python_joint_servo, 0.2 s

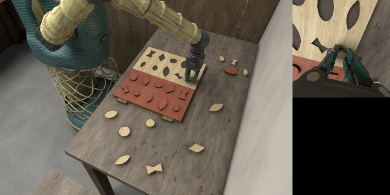R joints 136 8 33 98 -37 -51 133, 748 -12 44, 1 0 -100, 100 5 1, 23. Torso joints 476. Base. Camera 906 -813 852, -29 55 -78, 88 47 0
arm.servo_j([2.366, 0.146, 0.579, 1.711, -0.646, -0.892, 2.315])
arm.gripper.move(0.023)
torso.move(0.476)
base.move(0.000, 0.000, 0.000)

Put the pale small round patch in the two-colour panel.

arm.servo_j([2.356, 0.149, 0.581, 1.712, -0.657, -0.887, 2.287])
arm.gripper.move(0.001)
